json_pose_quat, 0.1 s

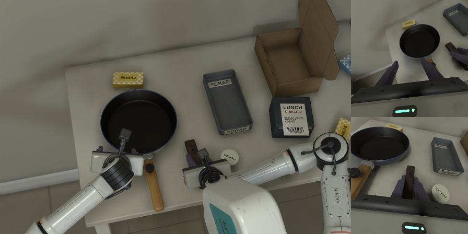R 553 -63 21, 75 -2 -67, -3 -100 0, 30. L 566 168 154, 64 -9 -77, -29 -95 -14, 80. Camera -166 231 1481, 51 -16 -85, -29 -96 1
{"right": {"position": [0.553, -0.063, 0.021], "rotation": [0.007, 0.913, -0.013, 0.408], "gripper": 0.030}, "left": {"position": [0.566, 0.168, 0.154], "rotation": [0.014, -0.925, 0.164, -0.342], "gripper": 0.080}}

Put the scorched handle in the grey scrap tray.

{"right": {"position": [0.558, -0.068, 0.060], "rotation": [0.006, 0.913, -0.013, 0.408], "gripper": 0.000}}
